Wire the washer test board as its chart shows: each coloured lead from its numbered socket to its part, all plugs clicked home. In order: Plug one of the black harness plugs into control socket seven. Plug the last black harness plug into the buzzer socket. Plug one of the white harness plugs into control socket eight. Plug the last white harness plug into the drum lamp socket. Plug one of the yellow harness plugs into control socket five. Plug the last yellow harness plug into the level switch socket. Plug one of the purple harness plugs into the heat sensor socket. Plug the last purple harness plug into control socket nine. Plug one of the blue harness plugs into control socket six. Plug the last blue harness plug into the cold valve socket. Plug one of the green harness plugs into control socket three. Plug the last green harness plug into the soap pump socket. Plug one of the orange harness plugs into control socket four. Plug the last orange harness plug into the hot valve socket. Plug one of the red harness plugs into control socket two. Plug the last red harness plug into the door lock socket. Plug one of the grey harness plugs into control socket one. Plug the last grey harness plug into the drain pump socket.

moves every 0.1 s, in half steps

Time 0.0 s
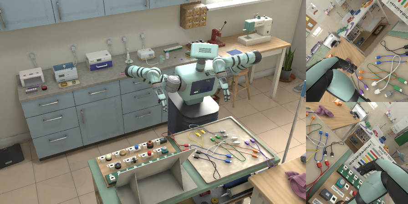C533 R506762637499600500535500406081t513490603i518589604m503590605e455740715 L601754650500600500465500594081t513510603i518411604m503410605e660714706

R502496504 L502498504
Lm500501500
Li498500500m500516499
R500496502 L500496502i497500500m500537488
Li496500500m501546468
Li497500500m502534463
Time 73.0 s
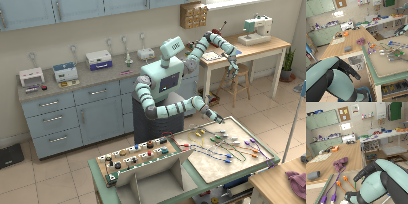C533 R601786630584553506508500400016t513519604i513559605m505537562e490778644 L634768739461587469438500578015t512480604i513441605m506464562e605729839

B500518507
B500509503
hold
hold
hold
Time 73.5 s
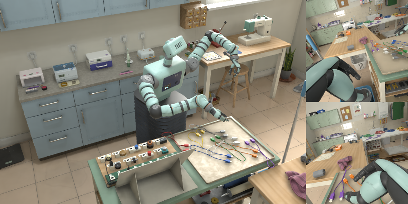C533 R608786635584553508509500400016t513519604i513559605m505537562e496779647 L639768744462587469436500577015t512480604i513441605m506464562e608729843

hold
hold
hold
hold
hold
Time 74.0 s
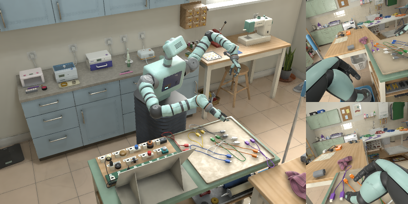C533 R608786635584553508509500400016t513519604i513559605m505537562e496778647 L639768745462587468436500577015t512480604i513441605m506464562e608729843

R494522499
R495552496
R494578495499500498500
R496594495e490554510
R503598498500498497500e501552514
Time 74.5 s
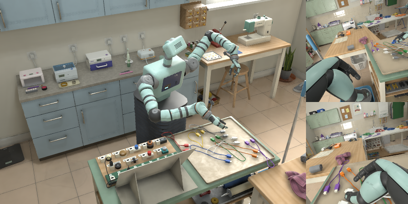C533 R608802634585553508509499400016t513519604i513559605m505537562e495788648 L639768745462587468436500577015t512480604i513441605m506464562e608729843

R513594500e512552519
R518574501499500498500e521542522
R520552503e524528519
R511524504
hold
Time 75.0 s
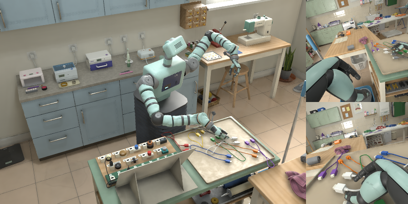C533 R612820634585552508510499401016t513519604i513559605m505537562e498797652 L639768745462587468436500577015t512480604i513441605m506464562e608729843

R497496500
hold
R500498500
R509502498
R518508494
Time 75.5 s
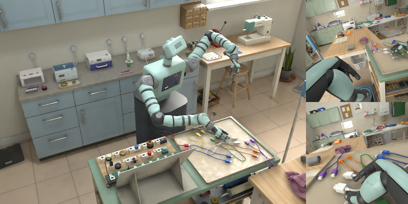C533 R614822634585552508510499401016t513519604i513559605m505537562e500798653 L639768745462587468436500577015t512480604i513441605m506464562e608729843

R522510493502500499500
R524510495
R522510499
R520510503
R515508504
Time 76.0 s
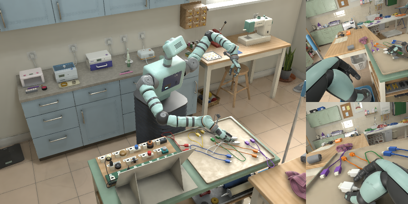C533 R621825634585552509510500401016t513519604i513559605m505537562e507799656 L639768745462587468436500577015t512480604i513441605m506464562e608729843

R510504503
R503500500
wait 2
Rt499502500i500498500
Rt499505500i500496500
hold
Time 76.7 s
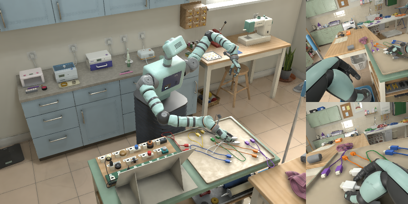C533 R622826633585552508510500401014t514521604i513558605m505537562e508799658 L639768745462587468436500577015t512480604i513441605m506464562e608729843

Rt499505500i500496500
Rt499504500i500496500
Rt499504500i500496500
Rt499504500i500496500
Rt499502499i500498499
Rt499508498i500492498m500500499
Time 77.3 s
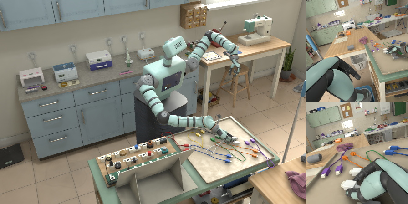C533 R622826633585552508510500401007t514525605i513554606m505537562e508799658 L639768745462587468436500577015t512480604i513441605m506464562e608729843

Rt500512496i501488496m500500497
Rt500514496i502487496
R497494500m500500497
R497488500m500500497
R498476501t500511497i501489497
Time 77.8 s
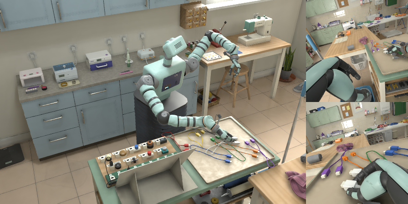C533 R622825633585552509510500401005t513527604i514553605m505537558e508799657 L639768745462587468436500577015t512480604i513441605m506464562e608729843

R497466502t500507498i500493498m500500497
R496464501t500505498i500494498e503478490
R497470500
R497482500
R498490501
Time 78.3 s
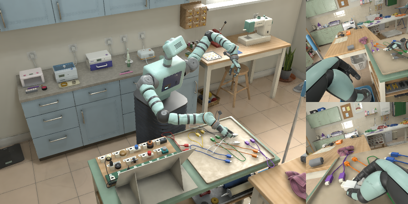C533 R622818633585552508510500401006t513526604i513553605m506537555e508795655 L639768745462587468436500577015t512480604i513441605m506464562e608729843

hold
hold
hold
R496472501t500508498i501492498
R496444501t501510498i502491498m500500499
R494418505500496503500e501452484
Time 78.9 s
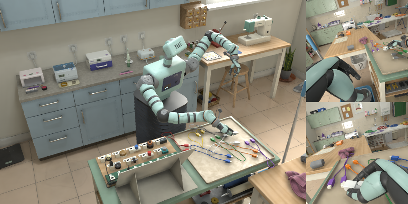C533 R622813633585552508510500401006t513527604i513553605m506537555e508792654 L639768745462587468436500577015t512480604i513441605m506464562e608729843

R493398508499494506500i502490497m500501498e498436481
R490386510498490507500t501511497i501489496e498430481
R488382514499488508500t501509497i501490497e496426485
R485380516498484511500t501512496i501488496e497420490
R481380522495480514500t501514496i502486496e495420494
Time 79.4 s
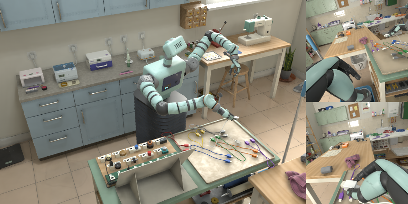C533 R620783637580558516520499402006t513527604i513552605m506538553e506773650 L639768745462587468436500577015t512480604i513441605m506464562e608729843

R478384527494478515500t502516495i503484495e496424498
R476386531493474518500t502517494i503482493e497426502
R470396540490468520500t502519493i503480492e496432505
R464412549487462522500t502520492i503480491
R459430556484460522500
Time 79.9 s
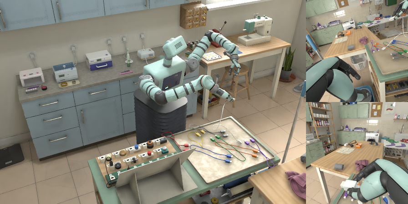C533 R613755647562573529546496411005t513527604i514552606m506538553e505753650 L639768745462587468436500577015t512480604i513441605m506464562e608729843

R456450558483460520500
R456470558482460519500
R457482560479460518500
R457490562478460517500
R457494562476460515500t505520493
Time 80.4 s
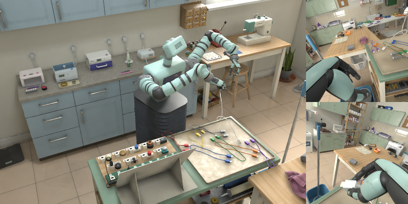C533 R600748664536588531576491436004t511528604i516552605m506538553e501746650 L639768745462587468436500577015t512480604i513441605m506464562e608729843

R457498562475460514500
R455498564476460511500
R454498562475460506500
R456498561474458505500
R459498558475460504500
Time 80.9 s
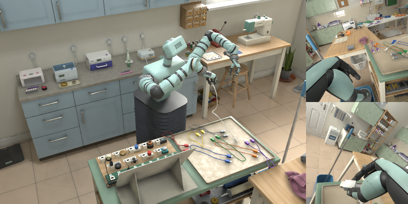C533 R589748679520596520594487468005t512527604i516552605m506538553e498744650 L639768745462587468436500577015t512480604i513441605m506464562e608729843

R464498552477464502500
R470498540481472502500t505520492
R477500530487480500500
R486498515494490499500t505518494i500483494
R494498505t504511496i499489496
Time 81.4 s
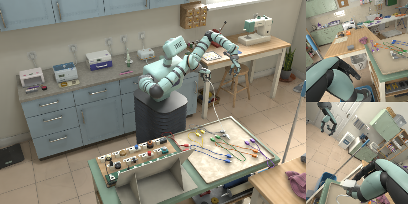C533 R581748690516599506599484497005t514527605i515552605m506538553e497743650 L639768745462587468436500577015t512480604i513441605m506464562e608729843

Rt503509497i499491497
Rt501509497
Rt499509497
hold
hold
